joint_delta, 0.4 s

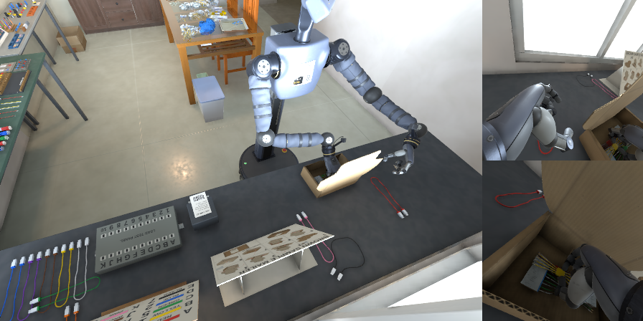R joints 38 10 -70 89 -1 -78 71, 533 31 15, 10 0 -99, 99 -1 10, 5, tips 17 33 106, 18 59 108, 6 46 63, -10 43 56, -22 42 51. L joints 42 37 -28 65 96 -60 0, 647 227 159, -14 -76 -64, -98 18 0, 38, tips 15 -10 115, 15 -84 116, 6 -43 74, -10 -40 66, -21 -39 60. Torso joints 729. Base. Camera 929 -693 1012, -55 25 -80, 39 92 2

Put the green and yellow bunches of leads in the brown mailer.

R499500500499499502501507t500495500i500505500m500499501r500499500l500500500 L500500500500500500500500t500500500i500500500m500500499r500500500l500500500 B500500500
